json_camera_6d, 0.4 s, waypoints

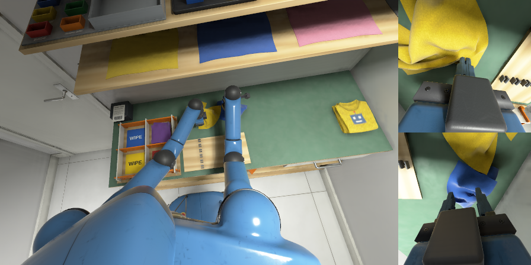R 176 -135 1070, 9 21 97, -45 -86 23, 50. L 8 -55 1141, 11 37 92, 15 91 -38, 2. Base. Camera 1044, -11 -38 -92
{"right": {"position": [0.176, -0.135, 1.070], "rotation": [-0.887, 0.462, -0.020, -0.454, -0.861, 0.228], "gripper": 0.050}, "left": {"position": [0.008, -0.055, 1.141], "rotation": [0.981, -0.186, -0.048, 0.154, 0.911, -0.384], "gripper": 0.002}, "base": [0.000, 0.000, 0.000]}

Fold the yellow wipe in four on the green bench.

{"right": {"position": [0.176, -0.136, 1.071], "rotation": [-0.887, 0.462, -0.021, -0.454, -0.861, 0.229], "gripper": 0.050}, "left": {"position": [0.007, -0.054, 1.141], "rotation": [0.983, -0.181, -0.040, 0.152, 0.908, -0.390], "gripper": 0.000}, "base": [0.000, 0.000, 0.000]}
